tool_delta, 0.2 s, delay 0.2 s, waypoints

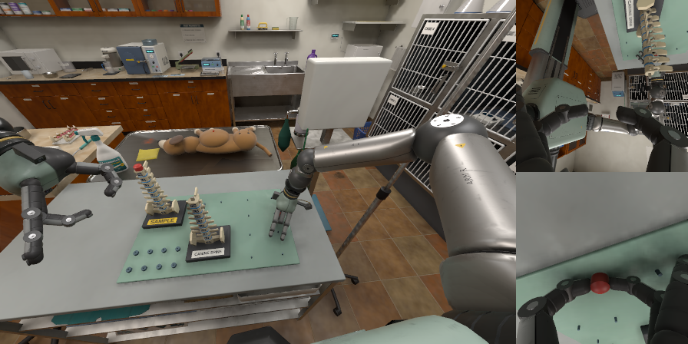R 85 626 416, -24 97 -1, -16 -5 -99, 20, tips 0 -22 128, 23 99 132, 0 16 130, -23 96 135. L -295 266 201, 74 64 -21, 27 0 96, 34, tips 0 27 129, 23 -103 129, 0 -25 131, -23 -100 131. Base. Camera 635, 0 67 74, 100 0 0

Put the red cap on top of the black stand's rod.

R500499500501500502485t500503499i500494505m500496499r500494504 L500500500500500500501t500500500i500500500m500500500r500497497 B500501500
